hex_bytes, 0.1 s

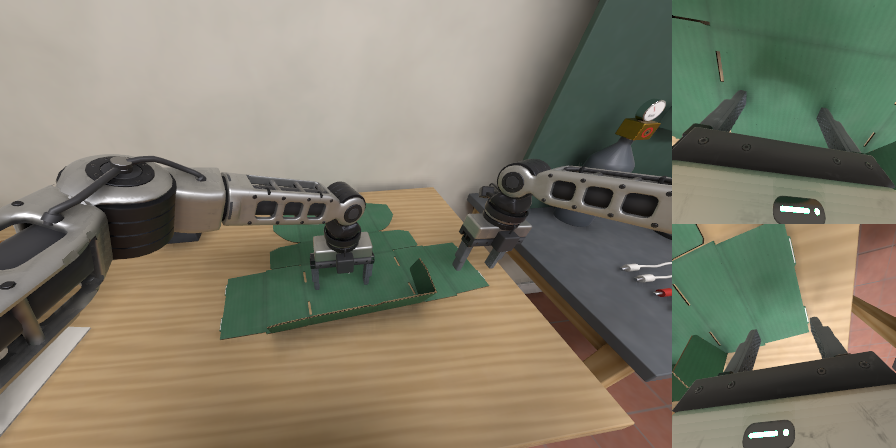R 307 419 390, -7 100 0, 99 7 14, 70. L 12 453 368, 0 100 2, 99 0 13, 99. Base. Camera 468, 0 62 78, 100 0 0

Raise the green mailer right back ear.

7B48188028008008005DB7C181C80D80080080017483A7FE824
